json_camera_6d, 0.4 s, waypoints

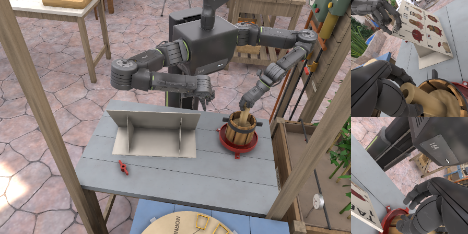R 133 -50 1209, 18 75 64, 16 -66 73, 28, tips 13 19 105, 20 59 105, 5 59 105, -8 34 55, -18 33 50. L 333 -46 1276, -3 72 69, 90 -29 33, 27, tips 13 -17 105, 20 -57 105, 5 -57 105, -8 -36 47, -18 -35 43. Base. Camera 1837, 3 -72 -69
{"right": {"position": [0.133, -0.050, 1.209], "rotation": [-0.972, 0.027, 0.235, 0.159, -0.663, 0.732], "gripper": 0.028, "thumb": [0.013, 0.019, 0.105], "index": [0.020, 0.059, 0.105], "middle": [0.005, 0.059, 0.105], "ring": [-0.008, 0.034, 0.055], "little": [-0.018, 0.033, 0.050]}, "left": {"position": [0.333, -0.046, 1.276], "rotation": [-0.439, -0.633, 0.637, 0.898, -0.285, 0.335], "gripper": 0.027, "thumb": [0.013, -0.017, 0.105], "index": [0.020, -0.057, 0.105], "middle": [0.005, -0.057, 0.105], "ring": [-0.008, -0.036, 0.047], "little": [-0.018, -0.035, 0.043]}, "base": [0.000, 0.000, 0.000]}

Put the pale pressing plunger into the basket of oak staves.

{"right": {"position": [0.133, -0.051, 1.210], "rotation": [-0.972, 0.026, 0.235, 0.159, -0.662, 0.732], "gripper": 0.028, "thumb": [0.013, 0.018, 0.105], "index": [0.020, 0.059, 0.105], "middle": [0.005, 0.059, 0.105], "ring": [-0.008, 0.034, 0.056], "little": [-0.018, 0.032, 0.049]}, "left": {"position": [0.332, -0.004, 1.317], "rotation": [-0.452, -0.627, 0.635, 0.892, -0.296, 0.343], "gripper": 0.012, "thumb": [0.014, -0.037, 0.100], "index": [0.019, -0.048, 0.103], "middle": [0.005, -0.045, 0.100], "ring": [-0.009, -0.035, 0.047], "little": [-0.018, -0.034, 0.044]}, "base": [0.000, 0.000, 0.000]}
